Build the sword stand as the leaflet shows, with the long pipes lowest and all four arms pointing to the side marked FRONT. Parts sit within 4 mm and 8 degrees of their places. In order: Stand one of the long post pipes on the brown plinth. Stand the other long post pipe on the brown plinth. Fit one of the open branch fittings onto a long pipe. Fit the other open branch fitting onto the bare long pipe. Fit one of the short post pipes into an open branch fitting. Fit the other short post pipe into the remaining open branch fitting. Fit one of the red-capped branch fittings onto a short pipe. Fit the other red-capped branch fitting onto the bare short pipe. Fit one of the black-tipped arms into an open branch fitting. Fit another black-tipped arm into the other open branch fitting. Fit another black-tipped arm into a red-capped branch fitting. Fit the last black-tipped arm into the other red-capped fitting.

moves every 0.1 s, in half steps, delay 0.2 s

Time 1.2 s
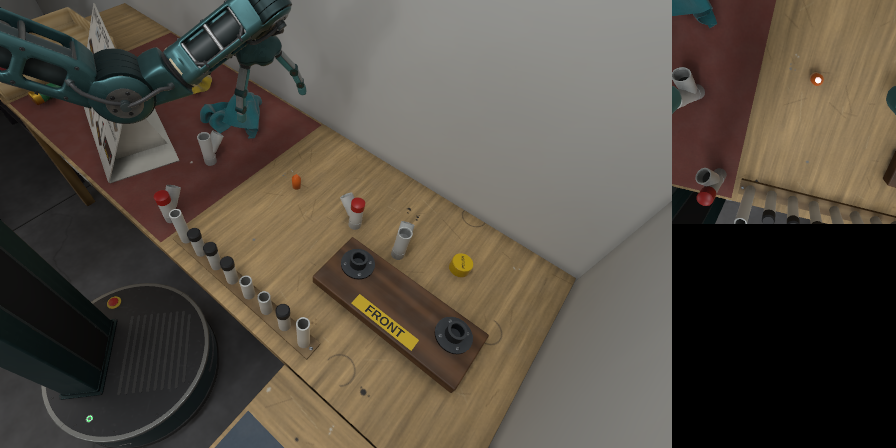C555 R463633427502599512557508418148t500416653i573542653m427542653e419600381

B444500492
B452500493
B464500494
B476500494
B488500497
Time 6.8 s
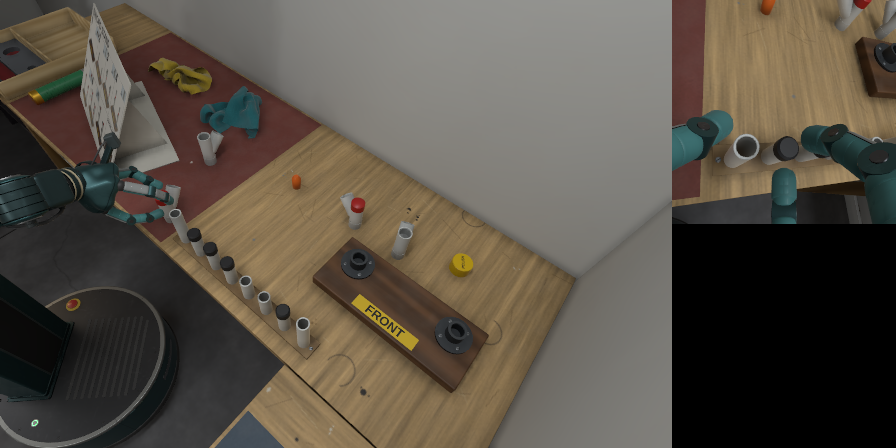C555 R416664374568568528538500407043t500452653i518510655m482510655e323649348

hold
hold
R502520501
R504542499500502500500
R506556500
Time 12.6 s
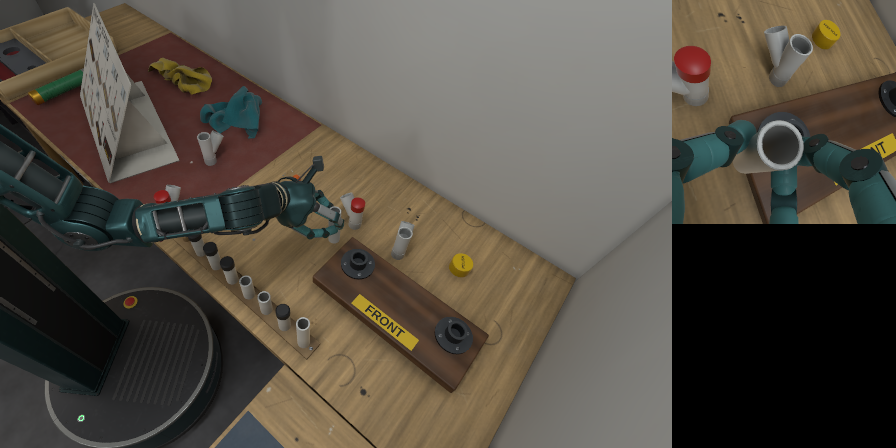C555 R510671366573568506508500400016t500469655i507504652m492505652e401641346

R494496503 B516500491
hold
hold
hold
hold
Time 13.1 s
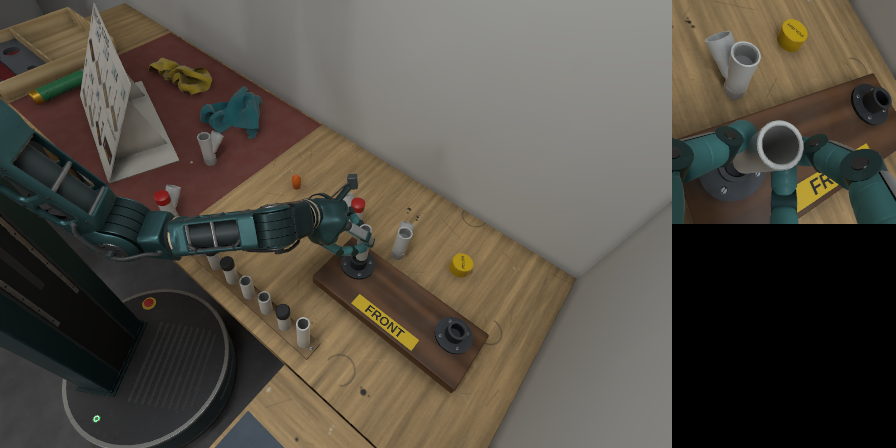C555 R522671358573568503504500400016t500469655i507504652m492505652e415641341

hold
hold
hold
hold
E503497
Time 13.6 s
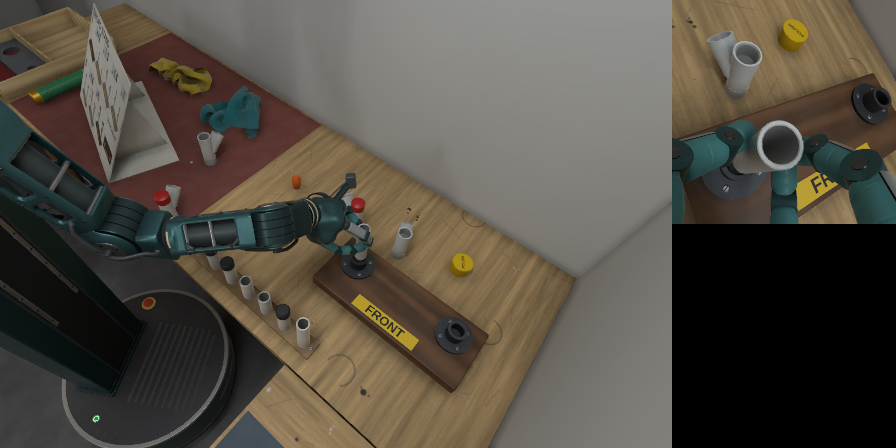C555 R522671358573568503504500400016t500469655i507504652m492505652e415641341

E518480
E541455
E560435
E559435
E541455
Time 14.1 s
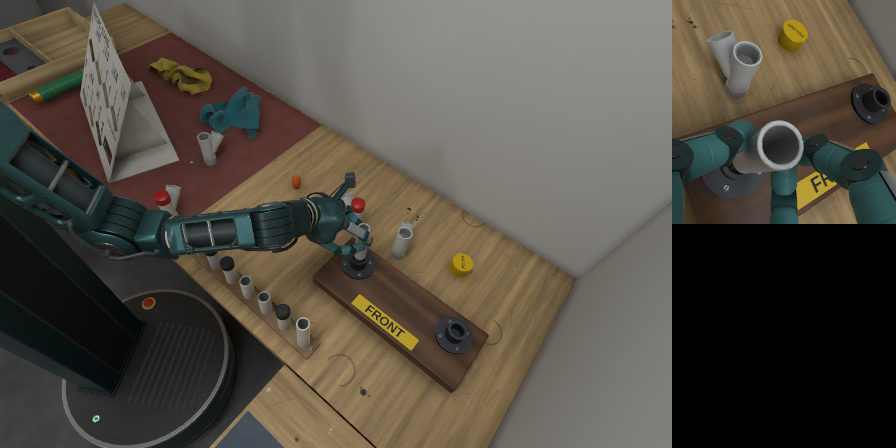C555 R522670358573568503504500400016t500469655i507504652m492505652e415641341

hold
hold
hold
hold
hold
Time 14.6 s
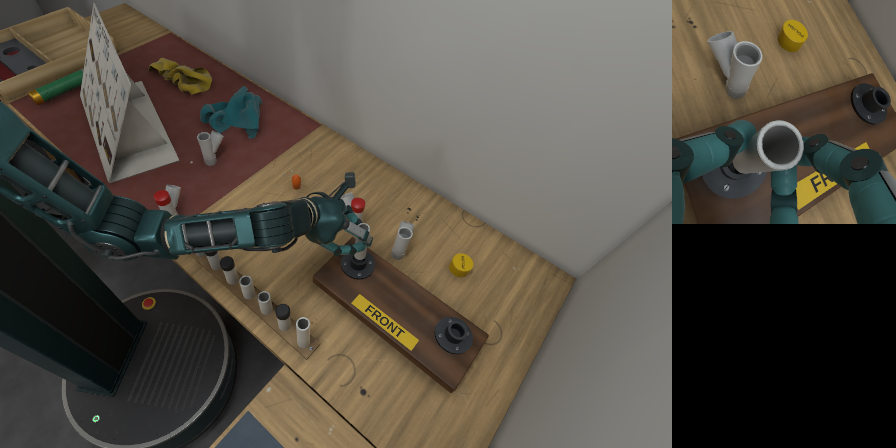C555 R522670358573568503504500400016t500469655i507504652m492505652e415641341

hold
R503506503500500504500
R504514506500500506500
R505518504
R502520501499500502500
R500518500
R500516500
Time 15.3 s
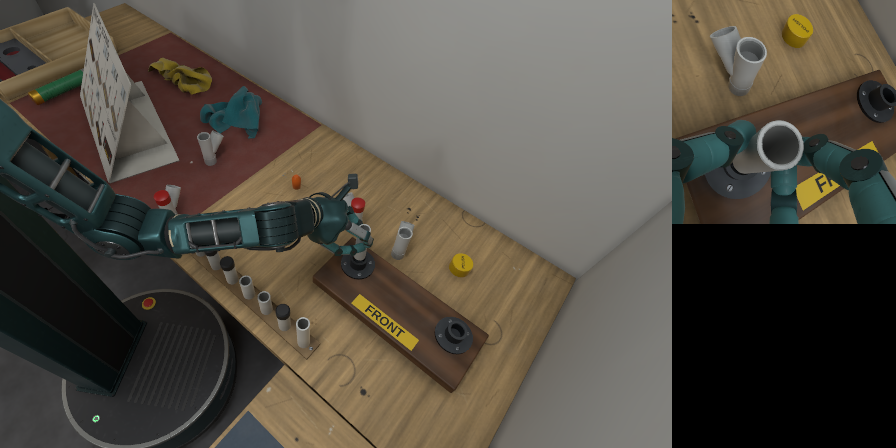C555 R522673359571570503504500400016t500469655i507504652m492505652e416641341

R500510500
R500504500
hold
hold
R498510499
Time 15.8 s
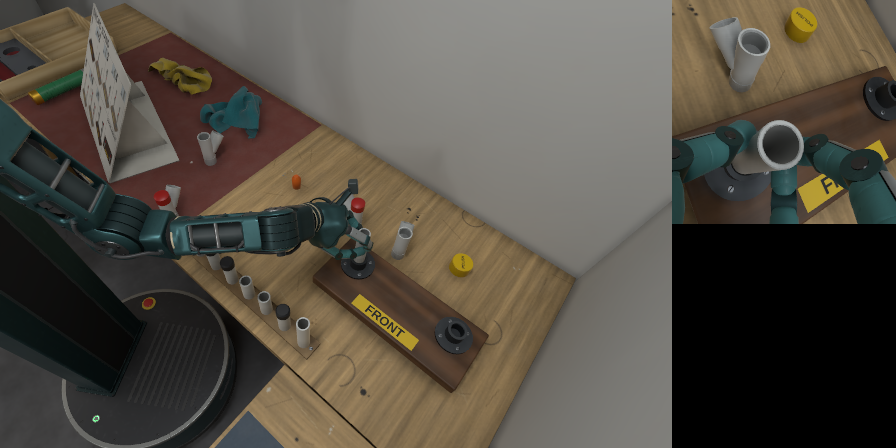C555 R523676359571570503504500400016t500469655i507504652m492505652e416641341

R498520499
R500526500
R500524500
R500516500
hold
